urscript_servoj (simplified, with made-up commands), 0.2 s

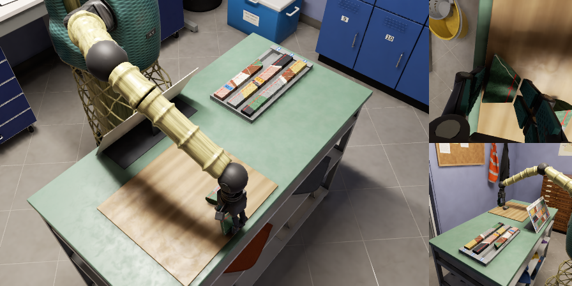R joints 119 32 18 63 -36 -61 105, 915 -510 45, 1 0 -100, -97 26 -1, 59. Torso joints 609. Base. Camera 1223 -1081 1210, -35 54 -77, 84 54 0
servoj([2.0759, 0.5554, 0.3168, 1.1005, -0.6322, -1.0579, 1.8288])
rq_move(120)
set_torso([0.609])
set_base([0.000, 0.000, 0.0000])

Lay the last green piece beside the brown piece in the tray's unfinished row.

servoj([2.0729, 0.5548, 0.3170, 1.0978, -0.6296, -1.0611, 1.8286])
rq_move(163)
